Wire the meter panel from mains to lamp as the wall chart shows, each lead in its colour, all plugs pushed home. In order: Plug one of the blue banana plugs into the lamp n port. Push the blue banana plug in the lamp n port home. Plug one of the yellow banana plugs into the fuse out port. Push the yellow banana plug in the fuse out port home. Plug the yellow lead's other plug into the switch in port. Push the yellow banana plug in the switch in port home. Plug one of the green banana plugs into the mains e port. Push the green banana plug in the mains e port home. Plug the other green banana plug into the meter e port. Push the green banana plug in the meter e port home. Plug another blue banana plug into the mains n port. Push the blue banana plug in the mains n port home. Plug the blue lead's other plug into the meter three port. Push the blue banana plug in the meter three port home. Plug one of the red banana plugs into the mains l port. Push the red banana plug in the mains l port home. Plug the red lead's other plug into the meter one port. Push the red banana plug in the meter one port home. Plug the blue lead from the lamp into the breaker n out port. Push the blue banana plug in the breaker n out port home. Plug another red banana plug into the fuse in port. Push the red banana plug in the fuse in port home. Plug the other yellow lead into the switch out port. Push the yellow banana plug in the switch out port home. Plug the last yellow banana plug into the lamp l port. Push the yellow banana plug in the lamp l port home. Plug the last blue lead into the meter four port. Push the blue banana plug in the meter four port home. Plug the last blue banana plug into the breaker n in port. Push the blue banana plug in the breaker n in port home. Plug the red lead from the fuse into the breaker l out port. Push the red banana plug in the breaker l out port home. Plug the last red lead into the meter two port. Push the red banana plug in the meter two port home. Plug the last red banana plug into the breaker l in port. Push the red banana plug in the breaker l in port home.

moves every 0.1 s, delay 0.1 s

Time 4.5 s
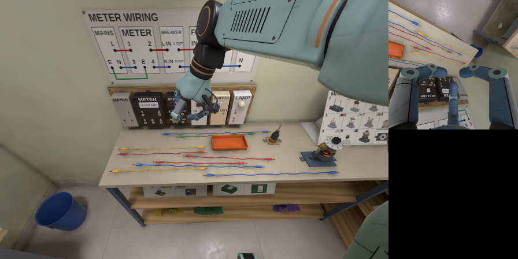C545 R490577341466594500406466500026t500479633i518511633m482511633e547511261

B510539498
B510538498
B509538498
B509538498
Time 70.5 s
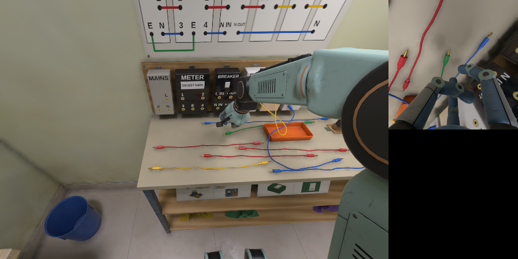C545 R539615373496592539490461591028t500528603i517510646m483509647e549517271

hold
hold
hold
hold
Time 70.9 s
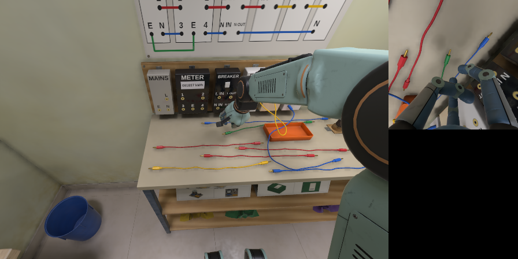C545 R539615373496592539490461591029t500528603i517510646m483509647e549517271

hold
hold
hold
hold
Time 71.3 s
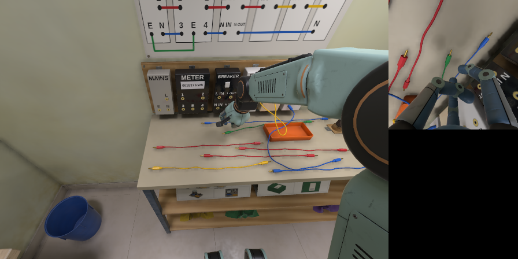C545 R539615373496592539490461591028t500528603i517510646m483509647e549517271

hold
hold
hold
hold
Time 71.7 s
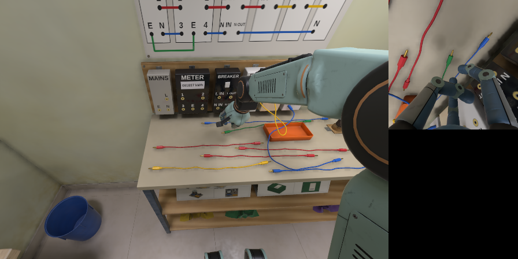C545 R539615373496592539490461591029t500528603i517510646m483509647e549517271

hold
hold
hold
R500500500500495500500t500496505i498499497m502499497
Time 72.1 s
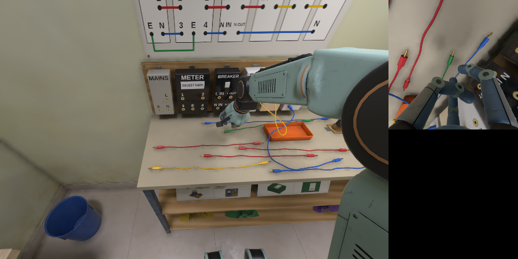C545 R539615373496592539490461591028t500528603i517510646m483509647e549517271

R501500501500490500500t500472523i500500486m500500486
R501500501499486500500t500458528i500500487
R501501501499483500500t500463519
R501501501500482501500t500478508
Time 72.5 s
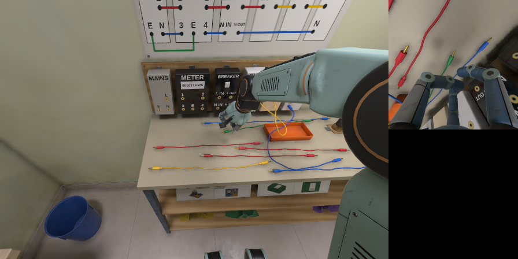C545 R539615373491592538478461590009t500504624i515508635m485508635e549518272

R501501501500482501500
R502501501500482500500
R501501502499482500500t500498501
R501500502499482500500
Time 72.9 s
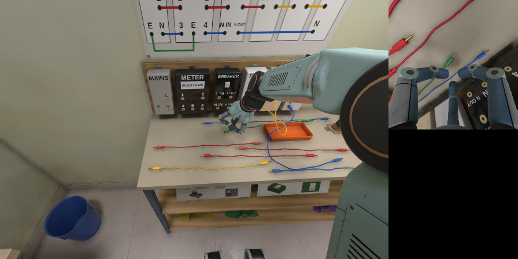C545 R539615373481592533455462581021t500482632i516509633m483509633e551519274

R501501501500482500500
R501501501500483500500
R502500501500483499500
R502501501500482499500
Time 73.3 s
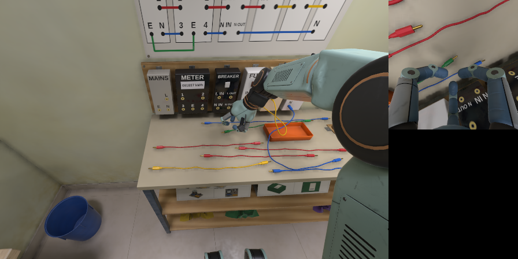C545 R539616373473593527435462566022t500481633i516509633m483509633e552521278

R501501502500483500500
R501501502499483500500
R501501501499482500500
R501501501500482500500
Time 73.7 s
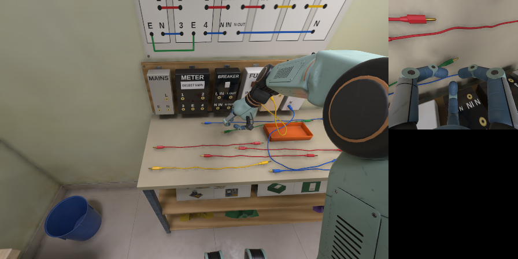C545 R540616374468593518419464546022t500481633i516509633m483509633e554524282

R501501502500482500500
R500501502500483499500
R500501502500483499500
R501501501500482500500
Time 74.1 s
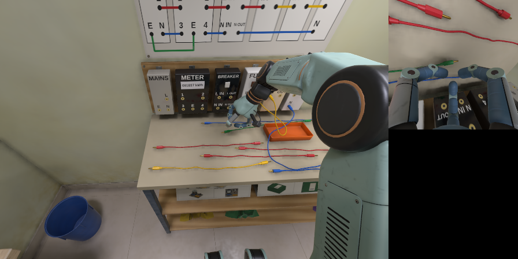C545 R540616374465593509409464522022t500481633i516509633m483509633e555528287

R501501501500483500500
R501501502500483500500
R500500502500482500500
R500501502500482499500
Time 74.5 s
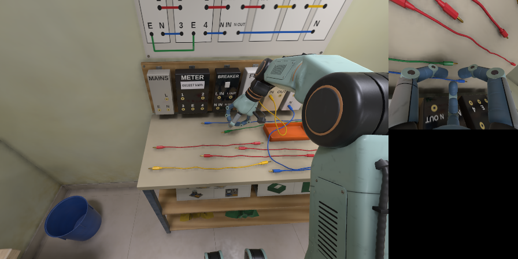C545 R541617374465594499406465497022t500481633i516509633m483509633e555533292

R500501502500484499500
R500501501500487500500
R500501500500491500500
R500500500500495500500
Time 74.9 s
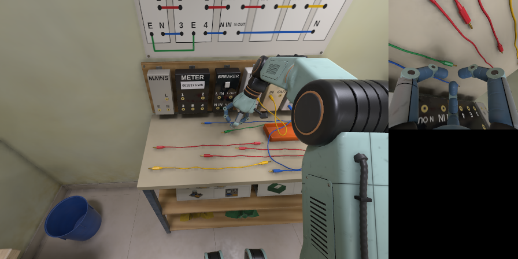C545 R541617375467594490410465473022t500481633i516509633m483509633e555538297

R500500500
hold
hold
Rt500506504
Rt500510505
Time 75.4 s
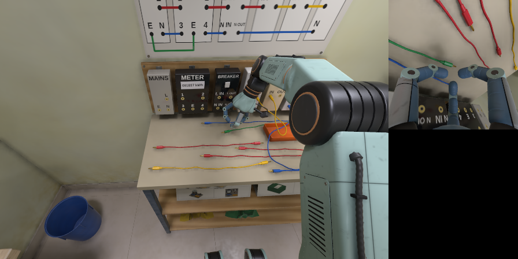C545 R541617375467594489411465470022t500481633i516509633m483509633e555538297

Rt500517497
Rt500521488
Rt500521486
Rt500519484
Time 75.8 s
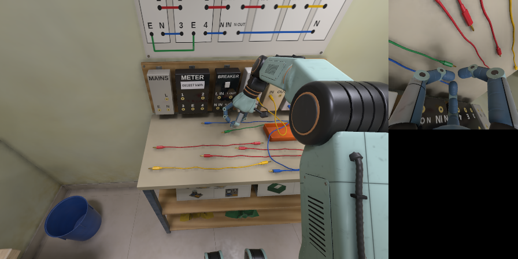C545 R541617375467594489411465470011t500502628i516509633m483509633e555538297

Rt500517483
Rt500515481
Rt500511486
hold
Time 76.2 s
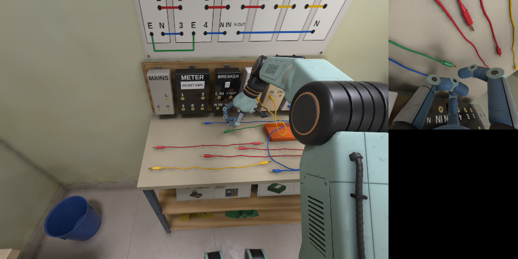C545 R541617375467594489411465470024t500522609i516509633m483509633e555538297

hold
R501508502500501500500
R501517504500503500500
R500525504500503500500t500500501
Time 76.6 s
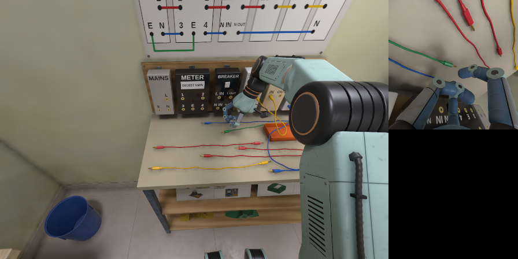C545 R541618375467594489411466471028t500528602i516509633m483509633e555539298

R500529504500503500500
R500524503
R500517501
R500510500t500500498
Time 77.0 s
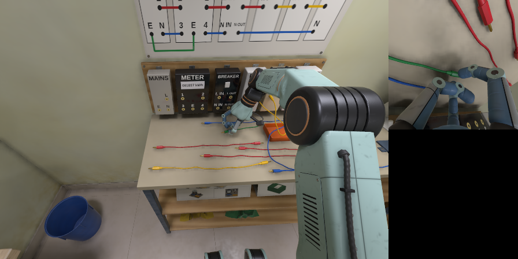C545 R541630377467594490410465475028t500528603i516509633m483509633e555543301

R500506500
R500503500
hold
hold
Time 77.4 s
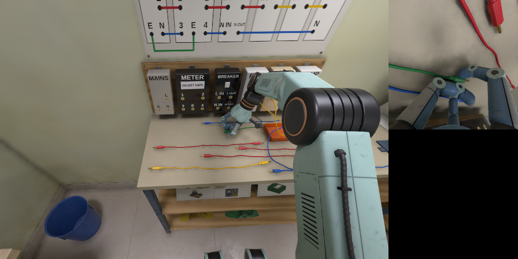C545 R541632377467594490410465475028t500528601i516509632m483510632e555544302

R500499500t500500501
R500498500
R500498500t500500501
Rt500500501
hold
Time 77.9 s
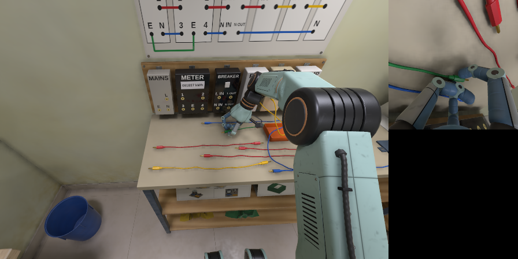C545 R541632377467594490410465475028t500528602i516509633m483509632e555543301

Rt500500498
Ri492496502m508496502
Ri492495501m508496501
Ri487493490m513493490
Ri487492489m513492489
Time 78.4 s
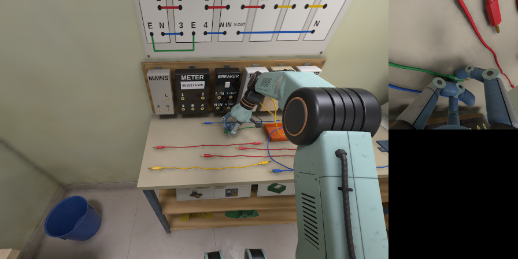C545 R541632377467594490410465475020t500528600i511505634m488506634e555543301

Rt500500501i487495491m513494491
Rt500500502i488498494m512498494
Ri488500494
hold
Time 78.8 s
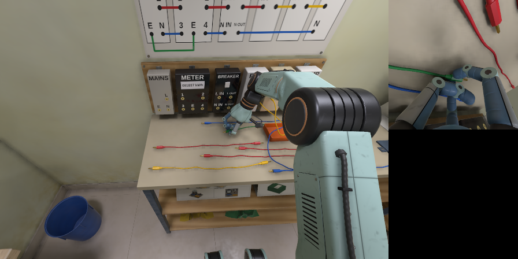C545 R541632377467594490410465475018t500528602i511501632m488502632e555543301

hold
hold
R500489500
R498478499500501500500
R489471497500505500500
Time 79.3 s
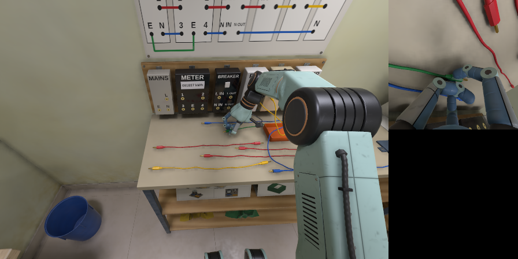C545 R541630377467594490410465475018t500528602i511501632m488502632e555543301

R478468495500509499500
R467474492500513499500
R460483490500516499500
R457487489500518499500
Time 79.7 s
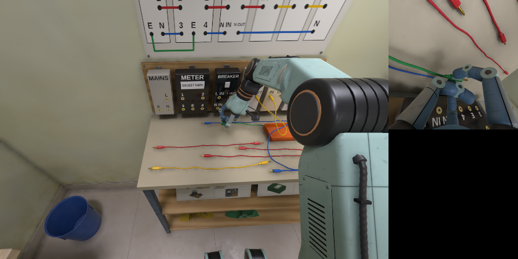C545 R532618375467594495407466487018t500528602i511501632m488502632e552535294

R457487489500518500500
R457486489500518500500
R457486490500518499500
R456487490500518499500
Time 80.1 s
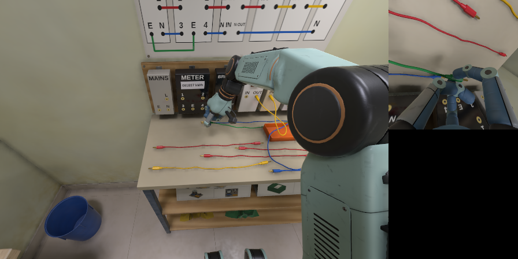C545 R510611370468595506407468516018t500528602i511501632m489502632e543526283

R456487489499517500500
R456487489499518500500
R457487489500518499500
R457487489500518499500
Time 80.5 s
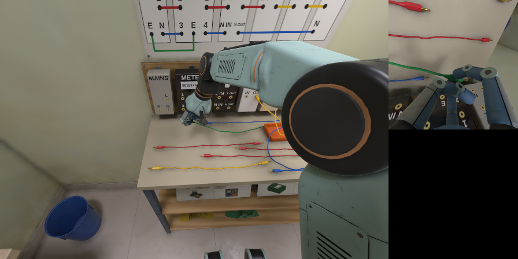C545 R493606366471595512413469538018t500528602i511501632m489502632e539523279

R457487490499518500500
R456488490499518500500
R456488490500517500500
R456487489500518500500
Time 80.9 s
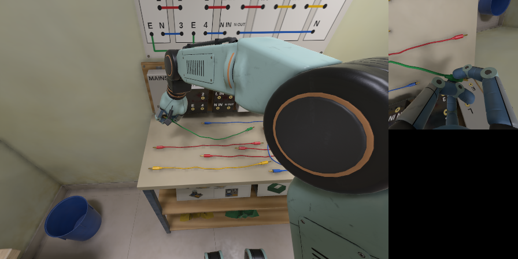C545 R474600362477595519426470560018t500528602i511501632m489502632e532523276

R459488490499518500500
R464493494499518500500
R471499499499518500500
R482506504499518500500
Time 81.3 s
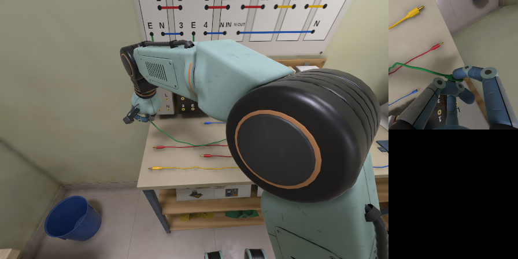C545 R455595358484596524448471580018t500528602i511501632m489502632e520528278

R492514510500518499500
R503521516500518500500
R512528521499518500500
R517531525499517500500
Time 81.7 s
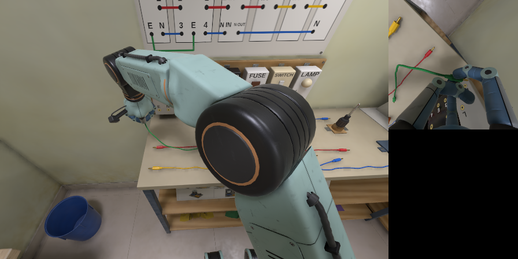C545 R453603363492596526472472592018t500528602i511501632m489502632e515534283

R518531527500516500500
R514523530500513500500
R508514532500508500500
R503507526500504500500
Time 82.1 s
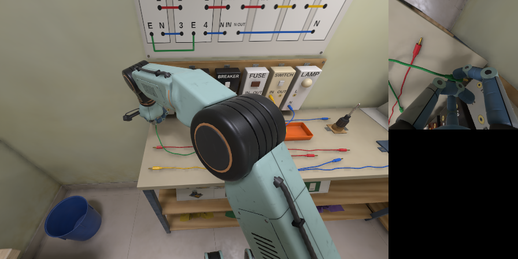C545 R460614376498596526493474596018t500528602i511502632m489502632e513545292

R500503517
R500500508
hold
hold
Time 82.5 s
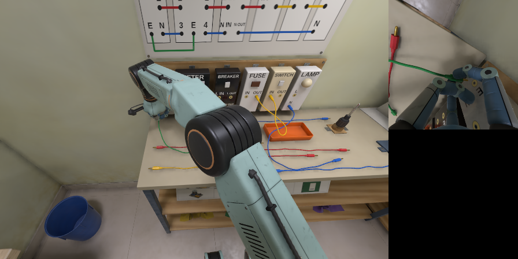C545 R460615382498596526495474596018t500528602i511502632m489502632e511550295

hold
hold
hold
hold
R498499505501503499500
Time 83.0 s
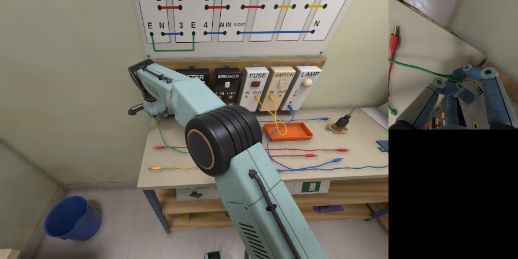C545 R460615382498596527495473596018t500528602i511502632m489502632e511550295

R497498509502505499500
R497499508
R499499505501501500500
R500500504
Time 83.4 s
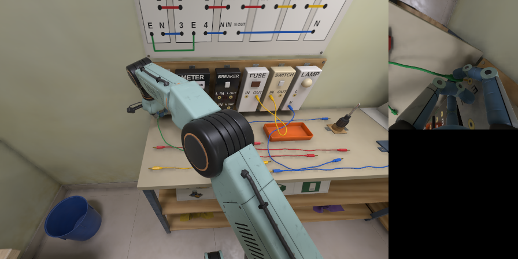C545 R459615385500596528499472596018t500528602i511502632m489502632e509554296

R500500503
R500500504
R500500505
R500501506504499500500
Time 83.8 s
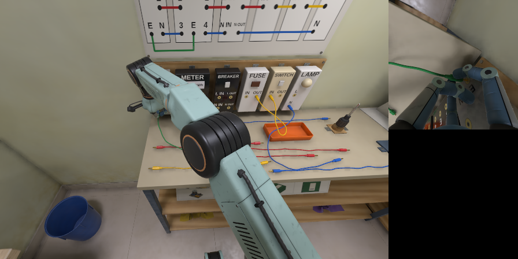C545 R459615387500596529499471596018t500528602i511502632m489502632e509556297

R500501507508499501500
R500499507509499501500
R500499508508498500500
R499500503505499500500
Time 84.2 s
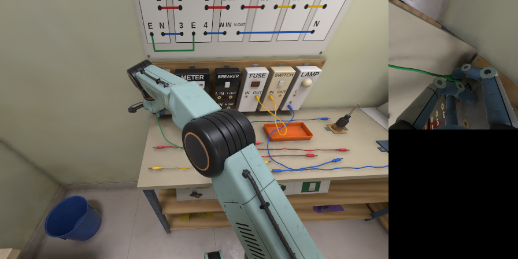C545 R459615390499592538498462592018t500528602i511500631m489500631e510551295

R500499499t500499496
Rt500499497
Rt500500499
Rt500501502
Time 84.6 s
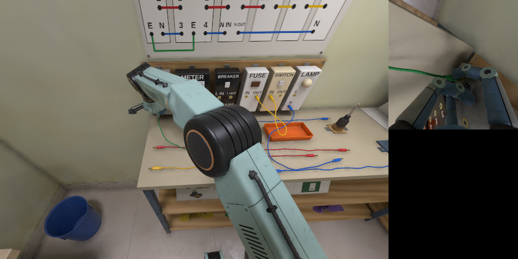C545 R459615390499591541498459591017t500528600i511500632m489500631e511549294

Rt500501503
hold
hold
hold
Rt500499498i513508506m488508505
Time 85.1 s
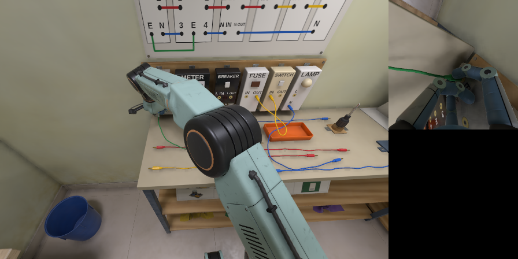C545 R459615390499591541498459591018t500529602i511500632m489500631e511549294

Ri512513508m488512508
R500500500i512515508m488514508
Ri501505504m500504504
Rt500500501i495497503m508497502
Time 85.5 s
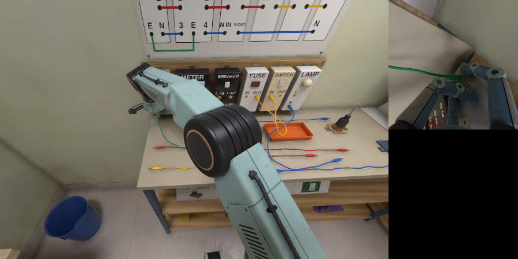C545 R459615390499591541498459591036t500528600i522513639m478511639e511549294

Rm508497502
Rt500501502i497496503m508496502
Ri498499503m503498503
Ri499500503m499500504
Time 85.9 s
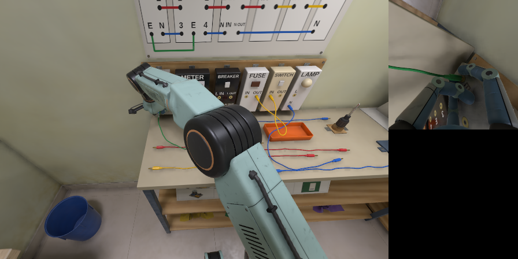C545 R459615390499591541498459591026t500528602i517509643m486508642e511549294

Ri500501503m497502504
Rm497502503
Ri500500501
R500500499
R500498494500499500500i499500500
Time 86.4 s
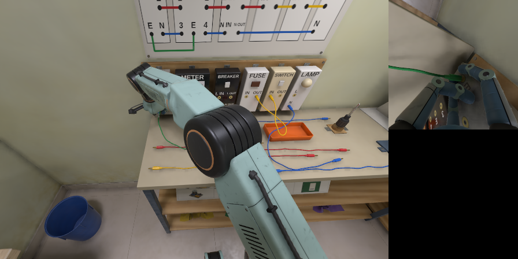C545 R459615390499591541498459591029t500529602i517510646m483509647e511549294

R501496488
R501495485500498500500
R501495486
R500497492
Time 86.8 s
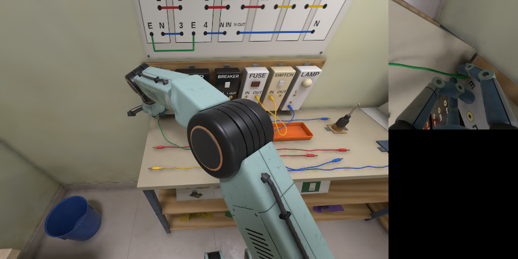C545 R459613384498591541495459591029t500529602i517510646m483509647e513543290

R500499497
hold
hold
Ri492495501m508496500
